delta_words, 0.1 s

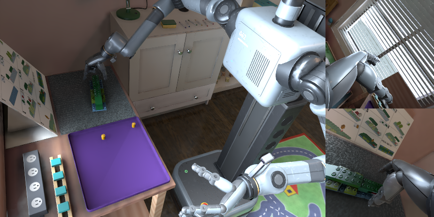R -255 785 994, -2 100 -4, -100 -2 -4, 57, tips 17 -4 124, 28 96 127, 6 44 75, -13 40 67. L 129 552 296, -96 -2 27, 27 -8 96, 96, tips 17 13 122, 29 -106 123, 6 -107 125, -18 -107 121. Base. Camera 849, 7 70 71, 99 -10 0

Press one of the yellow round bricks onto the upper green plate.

R right 13 up 10 near 14 tipnear 2 cw 3 tipright 1 close 12t500511500i499494498m500500500r500500500 L right 0 B500500500
